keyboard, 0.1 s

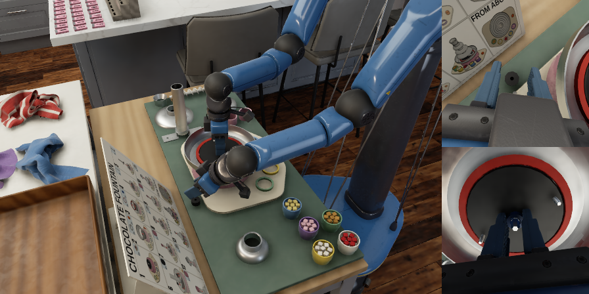R -25 730 861, 0 100 0, 2 0 -100, 22. L -98 750 712, -58 75 33, 49 0 87, 41. Base. Camera 835, -2 64 76, 100 3 0

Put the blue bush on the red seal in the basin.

R> z12
